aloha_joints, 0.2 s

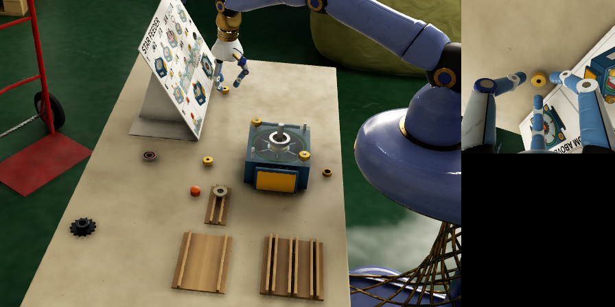R joints 16 70 -12 50 14 61 -43, 648 -221 37, 0 0 -100, 96 27 0, 43, tips 0 -30 146, 25 15 146, -26 15 146. Torso joints 590. Base. Camera 187 1270 980, 22 -76 -61, -95 -31 4
[0.273, 1.220, -0.216, 0.870, 0.238, 1.070, -0.742, 0.30, 0.000, -0.030, 0.146, 0.025, 0.015, 0.146, -0.026, 0.015, 0.146, 0.590, 0.000, 0.000, 0.000]

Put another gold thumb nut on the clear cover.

[0.278, 1.260, -0.212, 0.838, 0.238, 1.070, -0.739, 0.23, 0.000, -0.024, 0.145, 0.018, 0.010, 0.144, -0.018, 0.010, 0.144, 0.590, 0.000, 0.000, 0.000]
